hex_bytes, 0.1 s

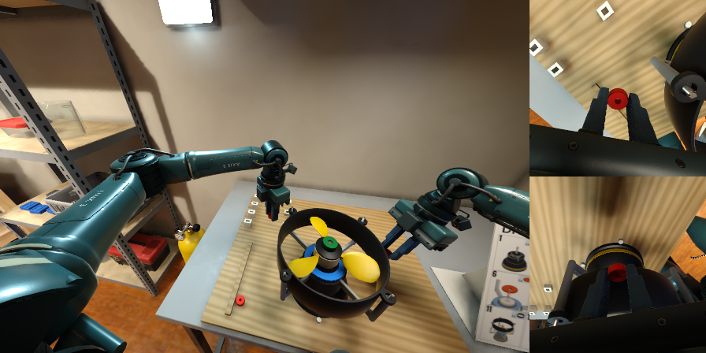R 319 397 276, -36 93 -6, 18 0 -98, 22. L 23 406 412, 0 100 0, 49 0 -87, 24. Base. Camera 580, 0 54 84, 100 0 0

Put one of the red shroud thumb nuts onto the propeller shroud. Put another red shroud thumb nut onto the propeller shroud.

77C8EF793800800800E407E98737638007F7639DE6800800800
